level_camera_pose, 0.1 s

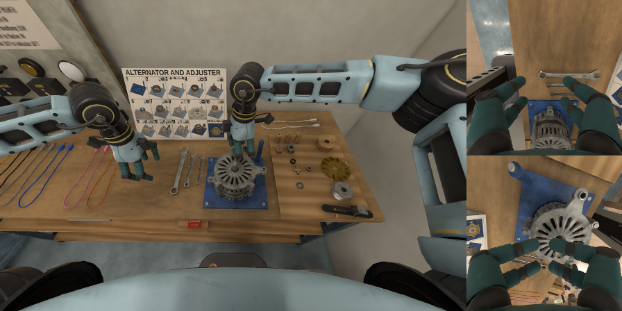R 15 411 316, -8 100 -4, 28 -1 -96, 11, tips 19 -13 109, 19 14 109, -19 13 109, -19 -13 109. L -258 414 253, 0 100 1, 1 -1 100, 55, tips 19 35 132, 19 -36 131, -19 -35 131, -19 35 131. Base. Head 0 54. Camera 578, 0 81 58, 100 0 0
R504603329492600496528499404011t500500500i500500500m500500500r500500500 L435604313500600501501499600055t500500500i500500500m500500500r500500500 B500500500 E500500

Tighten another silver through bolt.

R498608339492600502481500402011i500501500 Lt500501500
